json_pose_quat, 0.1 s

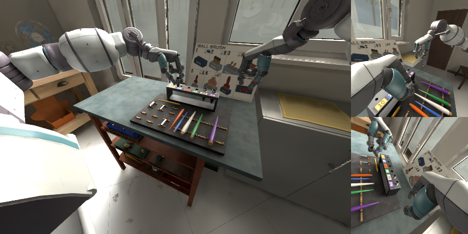R 771 189 186, -1 0 -100, 41 91 0, 13, tips 22 34 153, 23 81 155, 8 55 93. L 603 424 179, -9 -66 -75, -91 35 -20, 2, tips 21 -41 153, 24 -71 155, 9 -56 79. Camera 240 61 387, 53 55 -64, 72 -69 0
{"right": {"position": [0.771, 0.189, 0.186], "rotation": [0.004, -0.207, -0.978, 0.000], "gripper": 0.013, "thumb": [0.022, 0.034, 0.153], "index": [0.023, 0.081, 0.155], "middle": [0.008, 0.055, 0.093]}, "left": {"position": [0.603, 0.424, 0.179], "rotation": [0.228, 0.498, -0.791, 0.273], "gripper": 0.002, "thumb": [0.021, -0.041, 0.153], "index": [0.024, -0.071, 0.155], "middle": [0.009, -0.056, 0.079]}}

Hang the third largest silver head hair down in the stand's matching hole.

{"right": {"rotation": [0.005, -0.207, -0.978, 0.000], "index": [0.023, 0.081, 0.154]}, "left": {"position": [0.642, 0.419, 0.188], "rotation": [0.298, 0.547, -0.712, 0.324], "gripper": 0.001, "thumb": [0.022, -0.049, 0.151], "index": [0.025, -0.063, 0.152]}}
